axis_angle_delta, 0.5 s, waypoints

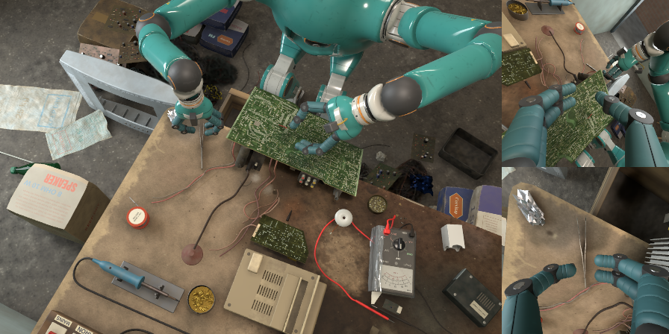R 614 -152 751, 4 5 -100, -46 88 3, 23, tips 0 -21 129, 12 20 130, -12 20 130. L 604 108 924, 28 -67 -69, -58 -69 43, 28, tips 0 23 146, 12 -22 147, -12 -22 147. Camera 1040 192 1766, -35 -16 -92, -41 91 -1

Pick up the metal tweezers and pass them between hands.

right position: -0.1 0.1 -5.6; rotation: -0.78 0.63 -0.01 3.5; thumb: 0.0 -0.1 0.1; index: 0.0 0.0 0.0; middle: 0.0 0.0 0.0
left position: 0.0 0.0 0.0; gripper: 2.8; thumb: 0.0 0.0 0.0; index: 0.0 0.0 -0.1; middle: 0.0 0.0 -0.1
